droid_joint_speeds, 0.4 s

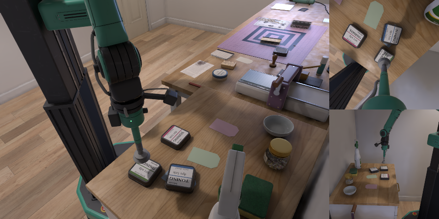R joints 71 51 20 81 0 29 -71, 213 -439 70, 0 0 -100, 0 -100 0, 40. Torso joints 904. Camera 281 -816 532, 1 77 -64, 99 -8 -8

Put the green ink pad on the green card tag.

[0.00, 0.14, 0.01, -0.10, 0.00, -0.05, 0.00, 1.00, 0.000]
